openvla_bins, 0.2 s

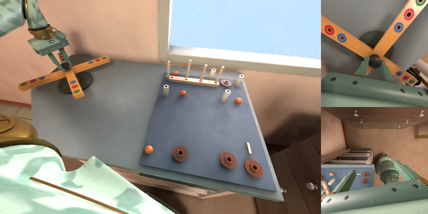R 456 117 133, 0 62 79, 5 79 -61, 110. L -431 -190 568, -1 62 79, -54 66 -52, 31. Base. Head 30 52. Camera 434, 0 -62 -79

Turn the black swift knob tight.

128 128 128 128 128 128 255 128 128 128 128 160 170 107 128 128 128 128 128
